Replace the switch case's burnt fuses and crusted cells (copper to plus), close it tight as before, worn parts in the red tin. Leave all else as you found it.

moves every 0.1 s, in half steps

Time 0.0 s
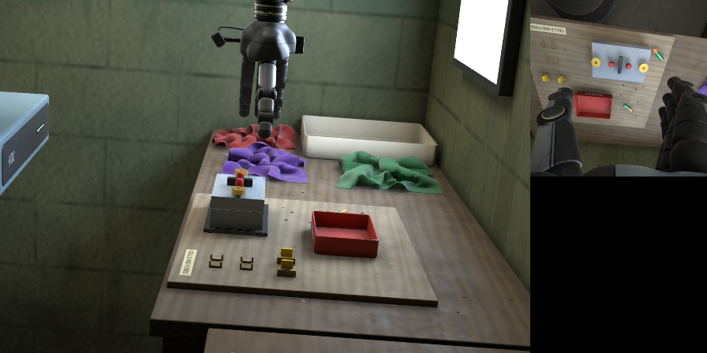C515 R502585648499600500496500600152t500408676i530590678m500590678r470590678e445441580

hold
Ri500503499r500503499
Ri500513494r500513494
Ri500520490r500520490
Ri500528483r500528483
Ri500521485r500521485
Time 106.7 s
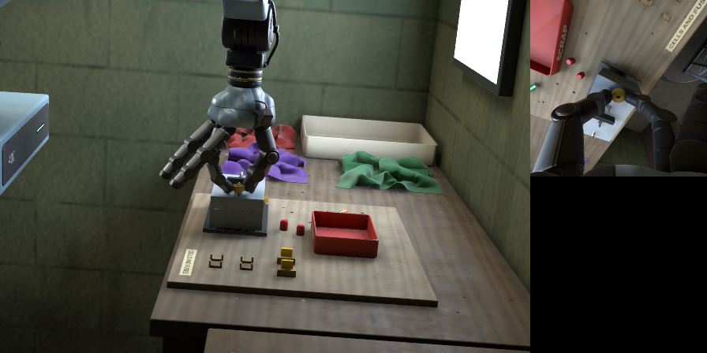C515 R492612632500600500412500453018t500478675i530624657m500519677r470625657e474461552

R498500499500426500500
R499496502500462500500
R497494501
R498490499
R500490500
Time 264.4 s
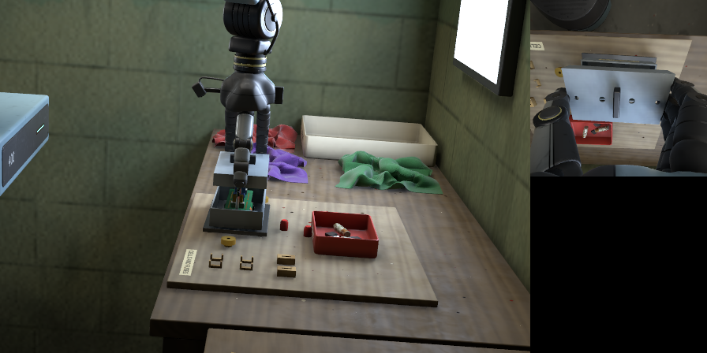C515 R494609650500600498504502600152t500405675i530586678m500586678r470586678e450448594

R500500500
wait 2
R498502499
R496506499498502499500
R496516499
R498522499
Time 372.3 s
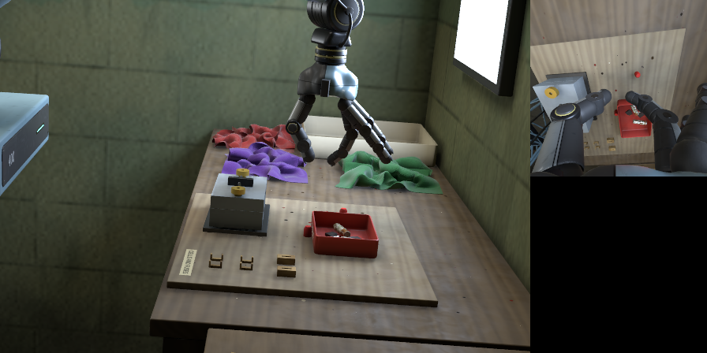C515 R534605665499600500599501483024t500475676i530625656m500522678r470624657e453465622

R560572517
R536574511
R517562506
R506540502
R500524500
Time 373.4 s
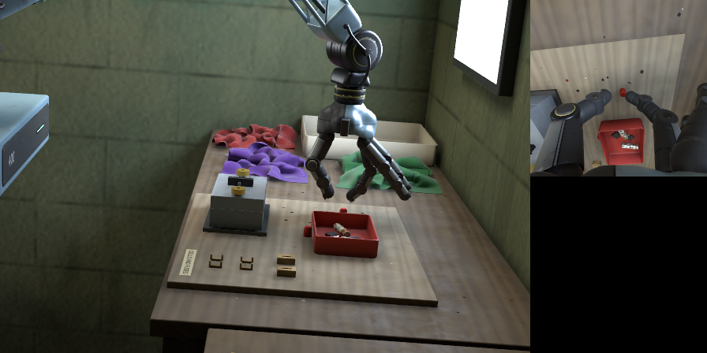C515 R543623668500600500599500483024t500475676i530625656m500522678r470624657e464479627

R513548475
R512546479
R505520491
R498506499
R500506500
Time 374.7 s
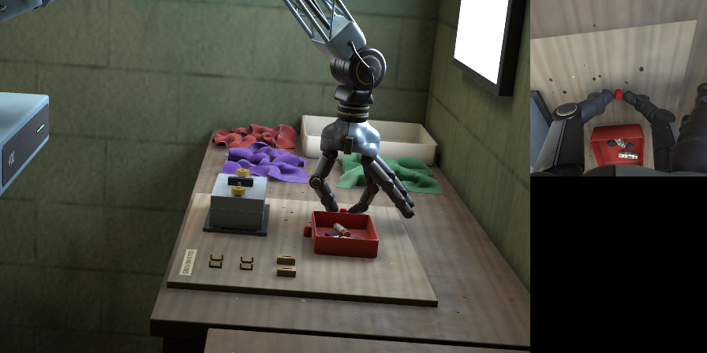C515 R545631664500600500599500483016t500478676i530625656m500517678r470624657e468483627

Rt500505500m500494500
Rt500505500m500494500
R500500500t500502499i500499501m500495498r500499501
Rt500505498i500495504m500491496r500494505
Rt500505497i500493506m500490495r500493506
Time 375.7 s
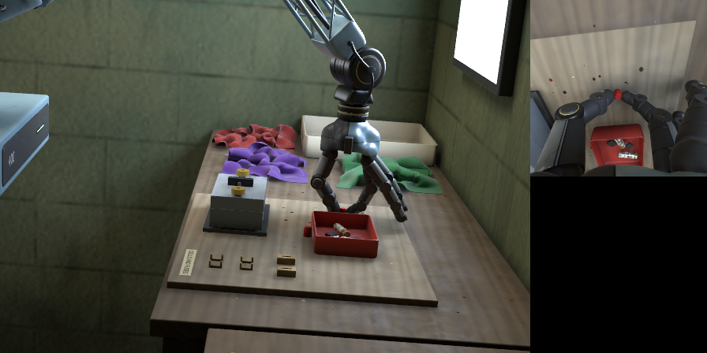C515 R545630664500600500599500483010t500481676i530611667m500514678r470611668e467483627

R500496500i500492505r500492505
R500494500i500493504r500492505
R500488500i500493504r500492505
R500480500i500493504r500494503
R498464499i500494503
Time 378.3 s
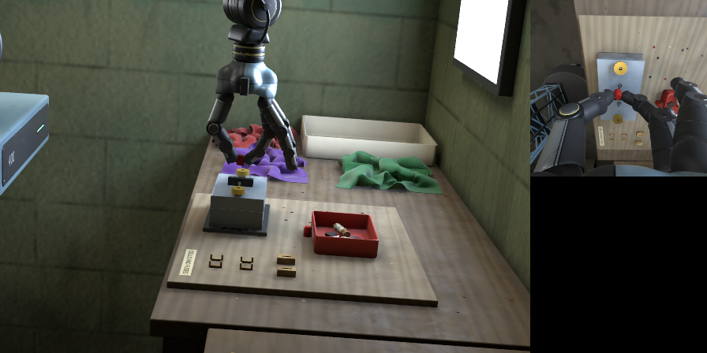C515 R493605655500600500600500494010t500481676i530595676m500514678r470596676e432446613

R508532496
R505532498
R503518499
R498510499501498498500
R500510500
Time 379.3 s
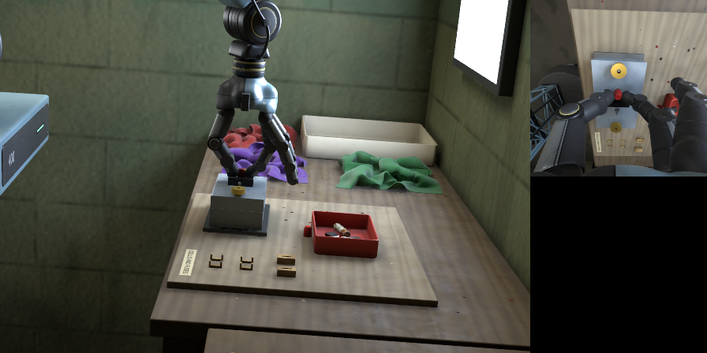C515 R494612654500600500600500495010t500481676i530595676m500514678r470596676e435450616

R500512500
R500510500
R500508500
hold
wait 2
Rt500504499m500495499
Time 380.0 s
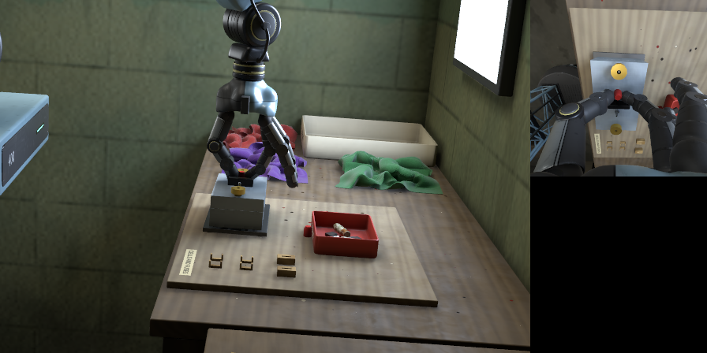C515 R494613654500600500600500495010t500481676i530595676m500514678r470596676e436450616

Rt500499500m500499500
Rm500501500
Rt500499500
Rt500499500m500501500
Rt500499500m500501500
Rt500495500i500502499m500505500r500502499
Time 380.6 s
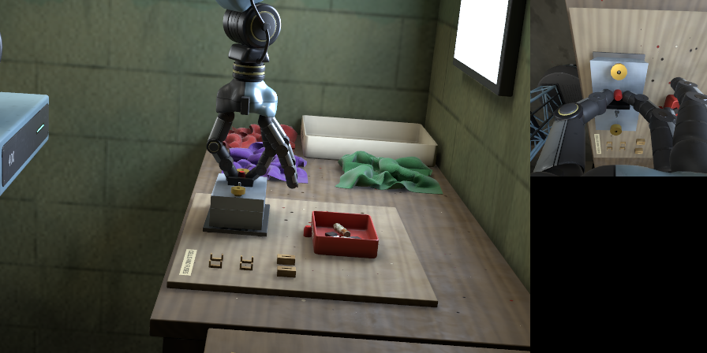C515 R494613654500600500600500495014t500479676i530595676m500516679r470596676e436450617

Ri500515492m500506499r500515492
Rt500495499i500517491m500504499r500520488
Rt500496500i500516490r500520487
R500498500t500498500i500515489r500512491
R500492500t500501500i500513491r500510492
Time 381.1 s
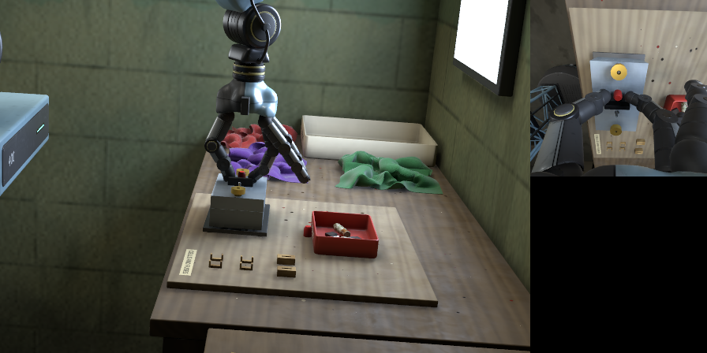C515 R494613654500600500600500495024t500474676i530614665m500521678r470618663e436450617

R500482500t500503500
R501474498i500505496r500504496
R501472498i500502498r500502498
R500478500r500502498
R500486500r500505496
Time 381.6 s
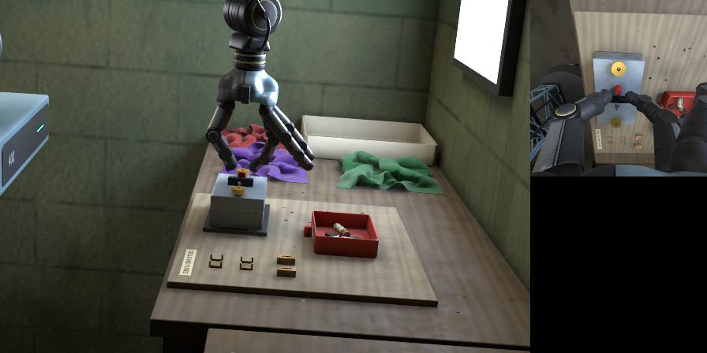C515 R494608654500600500600500495021t500477676i530624657m500521678r470622660e434448614

R500492500
Rr500502498
hold
hold
Rt500503500m500497500
Rt500505500m500496500
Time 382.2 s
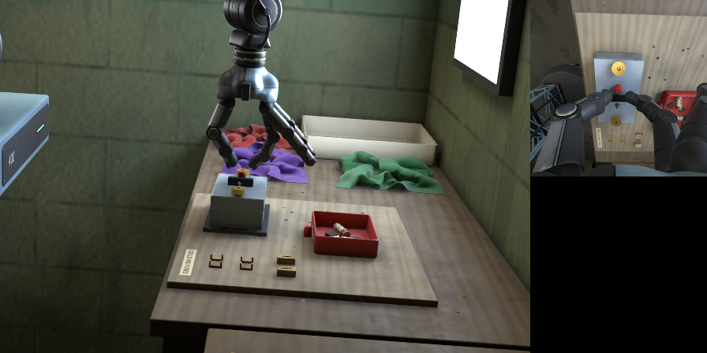C515 R494607654500600500600500495019t500478676i530624657m500520678r470625657e433447614

Rm500496500
Rt500505500m500496500
Rt500505500m500496500
Rt500505500m500496500
Rt500505500m500496500
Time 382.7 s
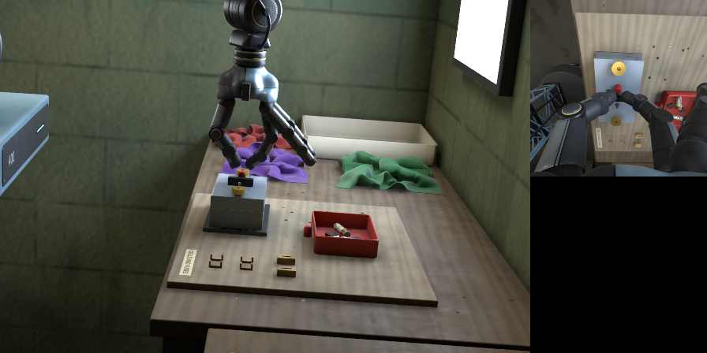C515 R494607654500600500600500495006t500485676i530624657m500514678r470625657e433447614

Rt500505500m500496500
Rt500505500m500496500
Rt500504500m500496500
R500502500t500501500m500498500
R498506499t500506497i500498502m500490496r500497502
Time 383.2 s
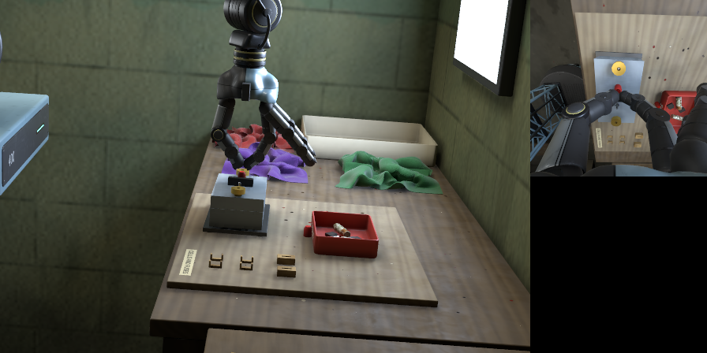C515 R494607655500600500600500495000t500489676i530624657m500510678r470625657e433447614

R498508499t500515492i500494505m500477488r500493506
R498510499t500518491i500493506m500473485r500493506
R500510500t500512495i500492506m500483492r500492506
R500512500t500504498i500492506m500492497r500492506
R500510500t500500499i500492506m500499499r500492506
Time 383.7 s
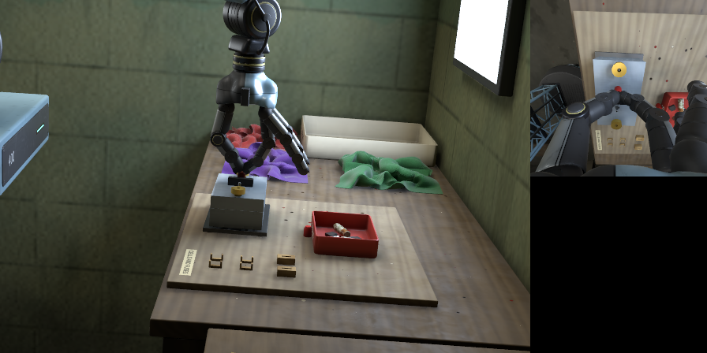C515 R494609655500600500600500495000t500490675i530614665m500509677r470614666e434448615

R500512500t500503499i500492505m500495498r500492505
R500512500i500495503r500496503
Ri500501499r500502499
Ri500506496r500505496
Ri500507496m500493497r500505496
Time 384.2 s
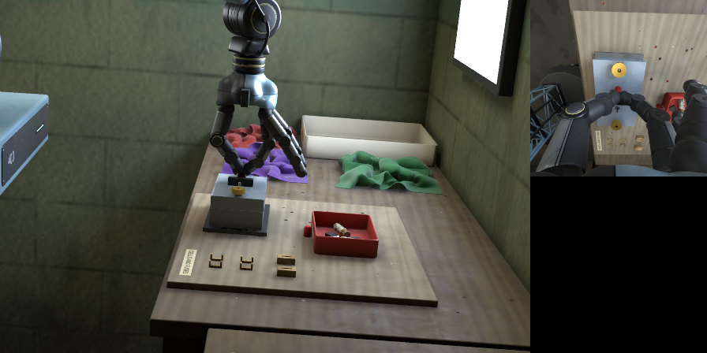C515 R494610655500600500600500495000t500491674i530612667m500510677r470612667e435449615

Rt500504499i500505497r500505497
R500512500i500503498
R500516500r500502499
Rr500503497
R501516498m500492498
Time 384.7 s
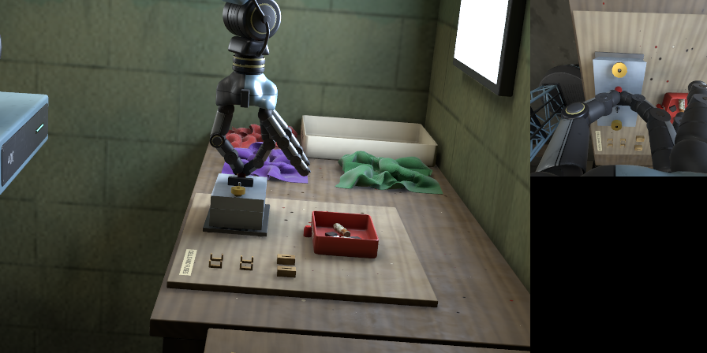C515 R494610655500600500600500495000t500491674i530616664m500510677r470616664e435449615

hold
hold
R500510500t500502500i500501499m500494498r500503497
R500502500t500495501i500504497m500502499
R500496500t500487501i500507494m500510500r500506496
R498490499t500485501i500507494m500512500r500514488
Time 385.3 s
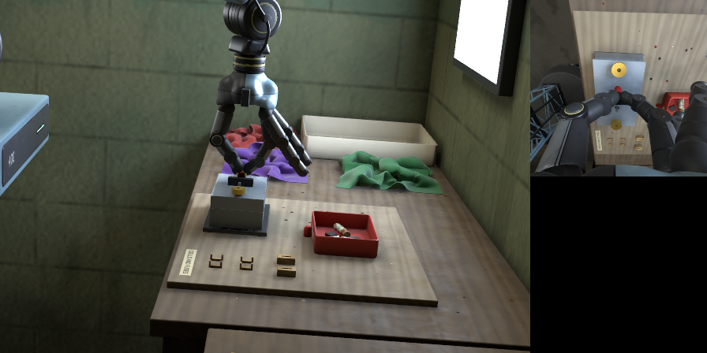C515 R494609654500600500600500495002t500487675i530620661m500512677r470614666e434449615

R498480499t500486501m500510501r500511490
R503474497500496500500t500493501r500506495
R523476483500474500500
R544484467500448500500
R559492453500428500500
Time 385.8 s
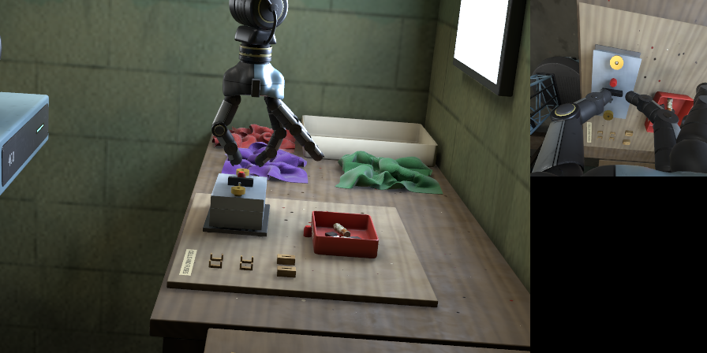C515 R498604651500600500599500513024t500475676i530624657m500522678r470625657e436446609

R568496448498420499500
R571504445498416499500
R571510445500414500500
R567524445500414500500
R559544453500412500500
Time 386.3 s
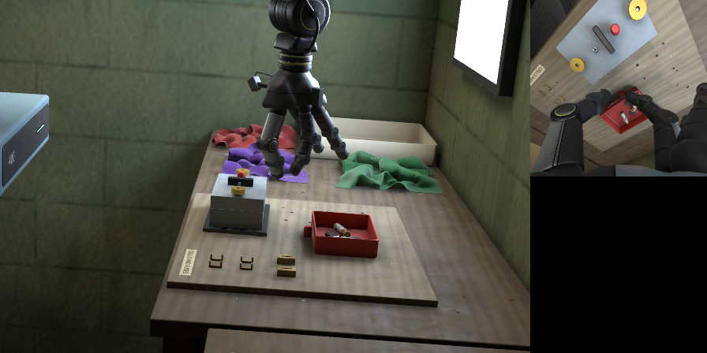C515 R516606638500600500563500578024t500475676i530624657m500522678r470625657e451450596

R547564464500410500500
R532568476500422500500
R516560486501438498500e546536491
R505540498501460498500e525522503
R502520501501480498500e512512502
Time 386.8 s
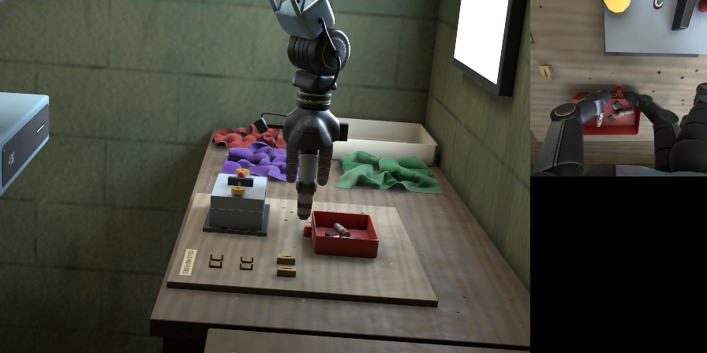C515 R523621632499600500505500600024t500475676i530624657m500522678r470625657e466459591

R501506498499492497500e504504499
R499502497
R498500499500500500500
R500500500
hold
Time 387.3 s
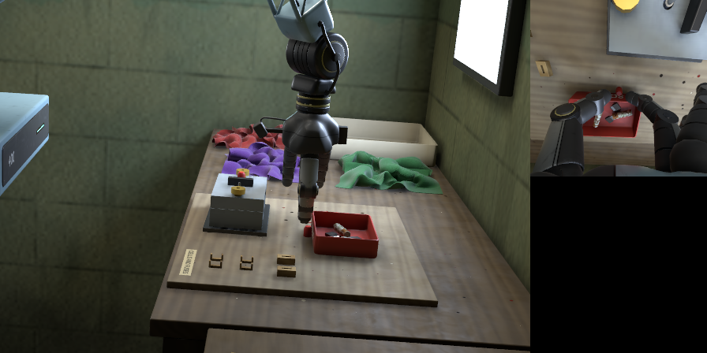C515 R523622632500600500502500600024t500475676i530624657m500522678r470625657e467460590

hold
hold
hold
R497512501
R494524504500498500500
R495530502
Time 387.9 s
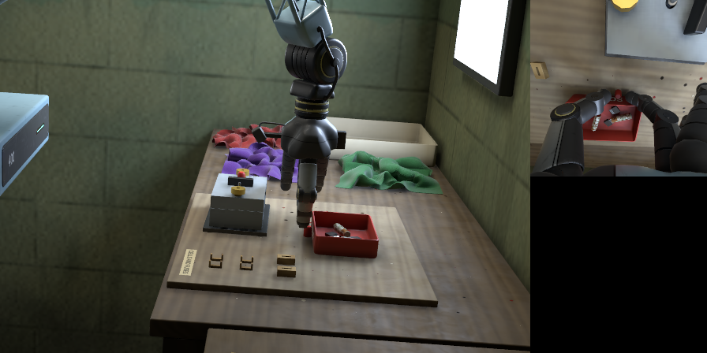C515 R523625633500600500501500600024t500475676i530624657m500522678r470625657e468461591

R498528499
R501522498
R504514501
R508508501
R509504499
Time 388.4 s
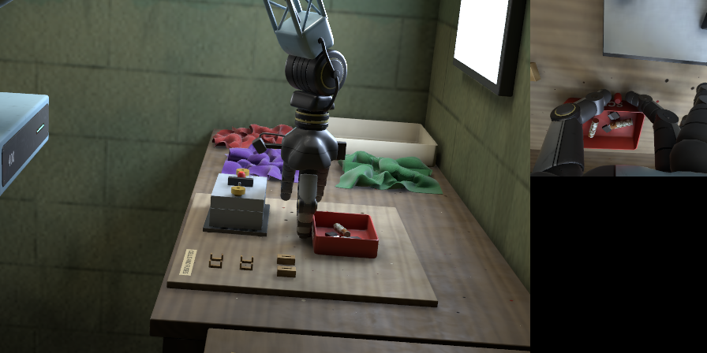C515 R524629632500600500501500600024t500475676i530624657m500522678r470625657e471464593

R511502500
R510500502
R509500499
R507500498
hold
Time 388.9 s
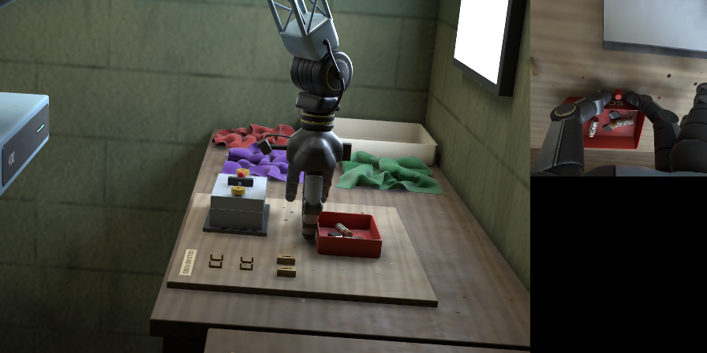C515 R526630632500600500501500600024t500475676i530624657m500522678r470625657e472466592

R500502500t500501499
R498504499
R498506499
R500504500
Rt500499500
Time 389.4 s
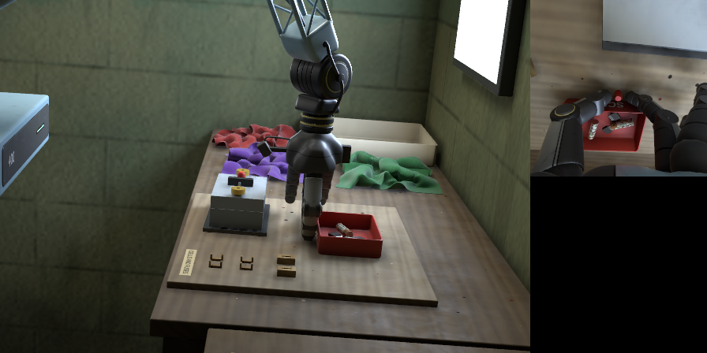C515 R526630633500600500501500600023t500475676i530624657m500522678r470625657e472466593

hold
Rt500499501
hold
R500502500
R500504500
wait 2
R501502498t500503500m500497500
R501500498t500505500m500495500
hold
Rt500505500m500495500
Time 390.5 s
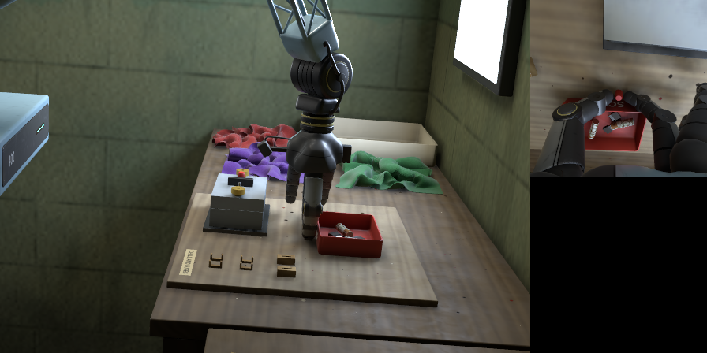C515 R526630632500600500501500600016t500479676i530624657m500518678r470625657e472466593

Rt500505500m500495500
R500500500t500505500m500495500
Rt500502499m500497498
R500500500t500504498i500495504m500493497r500497502
Rt500505498i500493506m500491496r500492507
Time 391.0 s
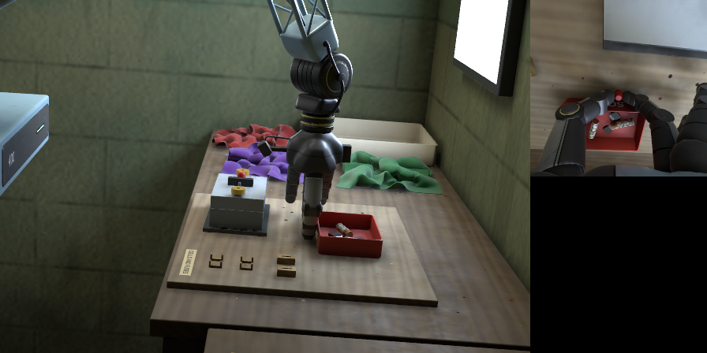C515 R526630632500600500501500600012t500481676i530623658m500516678r470624658e472466593

Rt500506498i500492506m500490497r500490508
Ri500492506m500491497r500492506
Ri500492506r500493505
Rt500504499i500492505m500494498r500494504
Rt500503499i500492505m500496498r500497502
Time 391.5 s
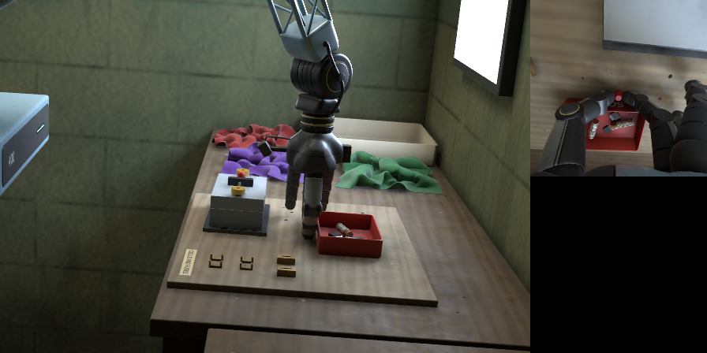C515 R526630632500600500501500600011t500482676i530611667m500515678r470610669e472466593

R500496500i500495503r500500499
R498494499t500503499i500500501
R496486499i500502499r500501499
R496478501500504500500
R496460501500524500500
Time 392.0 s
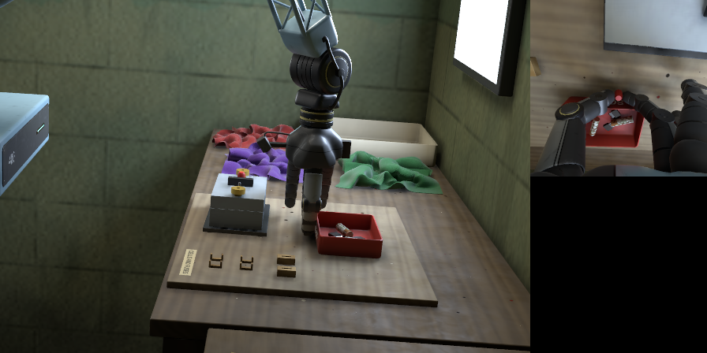C515 R525628632500600500502500600012t500481676i530608669m500516678r470610668e471464592

R491442501500550500500i500502499
R483416505500576500500
R469404510502594501500
R448416520502598501500t500504498i500498501m500493498r500498501
R430438523499594502500t500505498m500492497r500495503
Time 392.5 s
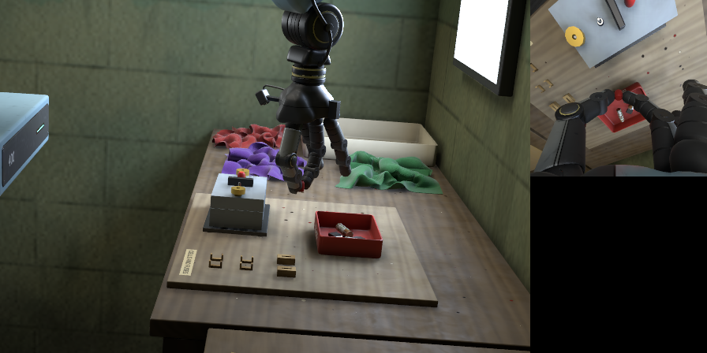C515 R519608634501600501564499577011t500482676i530610669m500516678r470609668e453451595

R421464529499590502500i500496502m500491497r500493504
R414484531499588502500t500505498i500493504r500492505
R415498529501582503500i500492504r500492504
R425504526499572502500i500492504r500493503
R442506519499556502500i500493503r500495502e456492533
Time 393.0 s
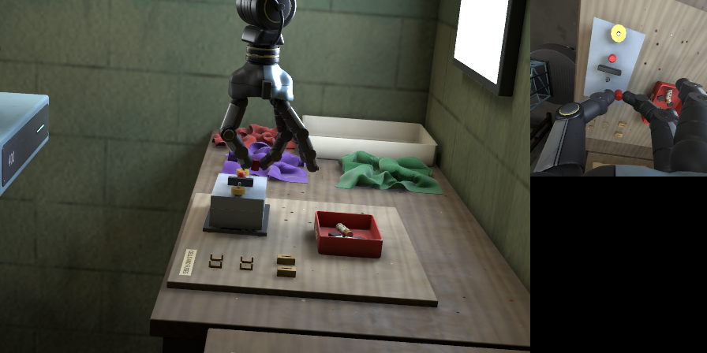C515 R498603642500600500599500512011t500482675i530600673m500516678r470598675e435444604

R465506513500534500500
R485506505500516500500
R496504501t500504499i500498501m500492498r500499501
Rt500502499i500502499m500495498r500502499
Ri500507497r500507497
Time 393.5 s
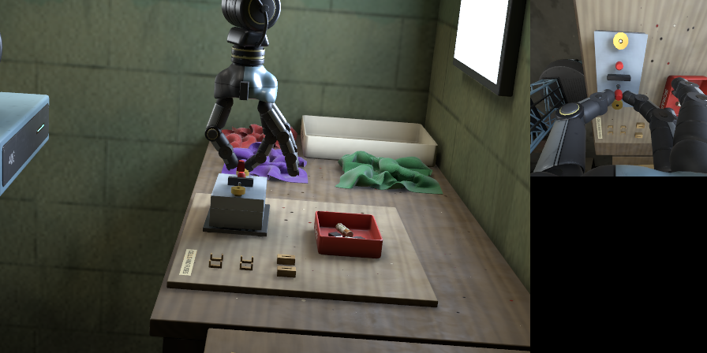C515 R493605643500600500600500495011t500482676i530596675m500516678r470596676e431444608

Ri500510495m500495498r500510495
Ri500510495r500509495
Ri500507496m500496499r500507496
R500500500500502500500
hold
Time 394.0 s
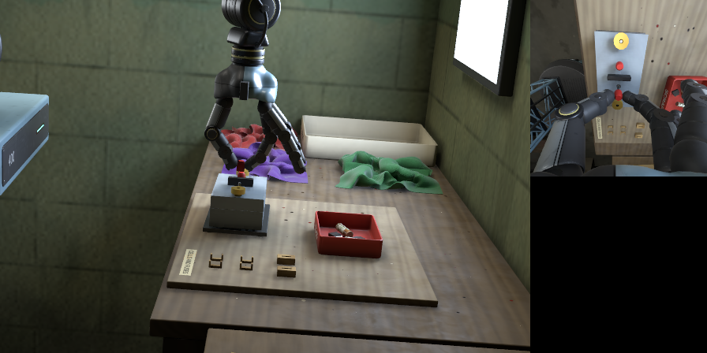C515 R493605643500600500600500495012t500481675i530608669m500516678r470608669e431444608

Ri500502499r500502499
R501506498
R501522496
R502534494
R501528496500502500500
